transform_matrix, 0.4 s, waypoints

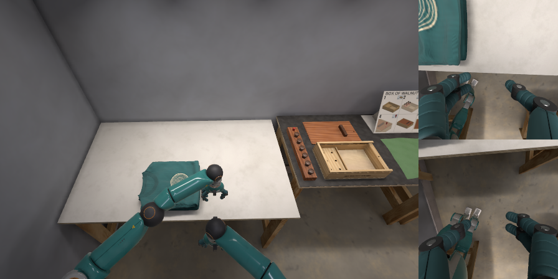R 436 -112 186, 1 2 -100, 47 -88 -1, 61, tips 0 -39 145, 12 39 146, -12 38 146. L 640 -11 183, 0 0 -100, 47 -88 0, 60, tips 0 39 145, 12 -38 147, -12 -38 147. Base. Camera 199 -216 1201, 58 30 -76, 46 -89 -1
right matrix: 0.885 0.466 0.012 0.436 0.466 -0.885 0.020 -0.112 0.020 -0.012 -1.000 0.186; gripper: 0.061; thumb: 0.000 -0.039 0.145; index: 0.012 0.039 0.146; middle: -0.012 0.038 0.146
left matrix: 0.884 0.467 0.000 0.640 0.467 -0.884 -0.003 -0.011 -0.001 0.002 -1.000 0.183; gripper: 0.060; thumb: 0.000 0.039 0.145; index: 0.012 -0.038 0.147; middle: -0.012 -0.038 0.147
base: 0.000 0.000 0.000

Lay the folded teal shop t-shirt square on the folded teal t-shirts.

right matrix: 0.885 0.466 0.012 0.436 0.466 -0.885 0.019 -0.111 0.019 -0.012 -1.000 0.185; index: 0.012 0.038 0.146; middle: -0.012 0.039 0.146
left matrix: 0.884 0.467 0.000 0.640 0.467 -0.884 -0.004 -0.011 -0.002 0.003 -1.000 0.182; index: 0.012 -0.039 0.147
base: -0.036 -0.041 0.000
